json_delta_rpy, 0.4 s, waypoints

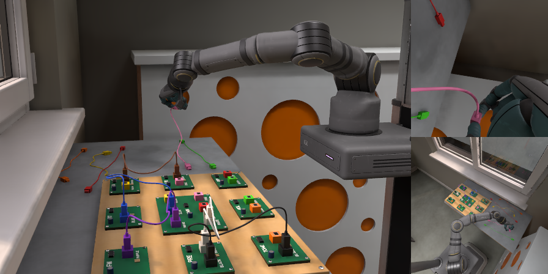R 522 -180 922, -44 -57 -70, 75 -66 6, 3, tips 15 27 90, 16 49 92, 5 38 54. Base. Camera 660 1149 1133, -16 -96 -22, -99 16 -1

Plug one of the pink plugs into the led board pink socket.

{"arm": {"position": {"x": 16.5, "y": 91.4, "z": 23.0}, "rotation": {"roll": 10.0, "pitch": -16.2, "yaw": -10.8}, "grip": 0.00, "thumb": {"thumb_x": 0.0, "thumb_y": 3.0, "thumb_z": -1.0}, "index": {"index_x": 0.0, "index_y": -4.0, "index_z": -3.0}, "middle": {"middle_x": 0.0, "middle_y": -0.2, "middle_z": -0.5}}}
